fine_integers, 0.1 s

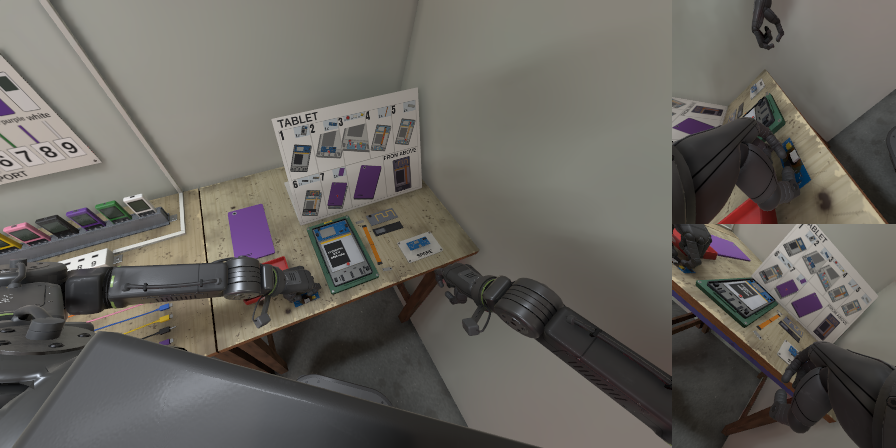R 397 -176 63, 4 3 -100, 83 56 5, 3, tips 14 28 90, 15 51 92, 5 36 62, -8 34 56, -18 32 50. L 335 145 0, 2 -4 -100, -59 81 -5, 7, tips 15 -25 90, 15 -52 92, 5 -37 53, -9 -36 47, -18 -35 43. Base. Head 13 54. Camera 123 16 641, 57 13 -81, 22 -97 0
39750,-17564,6284,14674,27545,679,321,1432,2773,9038,1538,5109,9200,482,3600,6171,-819,3393,5552,-1816,3239,4963,33488,14508,-24,-9656,29772,-733,673,1470,-2541,8999,1523,-5201,9217,543,-3747,5273,-884,-3556,4713,-1835,-3502,4298,0,0,0,2248,9498

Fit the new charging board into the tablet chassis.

39742,-17562,6287,14672,27541,671,308,1421,2767,9038,1537,5083,9196,476,3609,6190,-820,3392,5558,-1800,3241,4971,33477,14487,528,-9655,29770,-734,706,1472,-2508,9011,1516,-5169,9220,546,-3749,5265,-901,-3577,4687,-1783,-3424,4358,8,4,0,2242,9500
